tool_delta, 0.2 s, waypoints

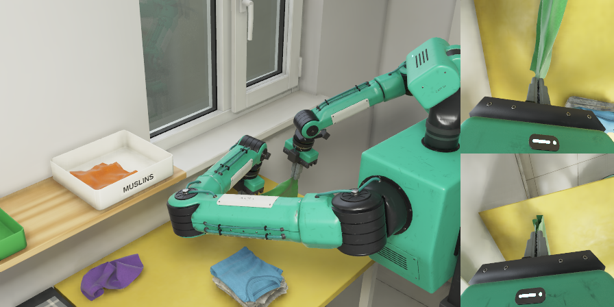R 218 1007 1637, -11 99 12, 66 17 -73, 2. L 35 1007 1472, -12 98 13, 65 17 -74, 2. Base. Camera 1907, 0 49 87, 100 0 0

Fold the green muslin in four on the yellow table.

R500515510505500500502 L501515510504500500498 B500500500
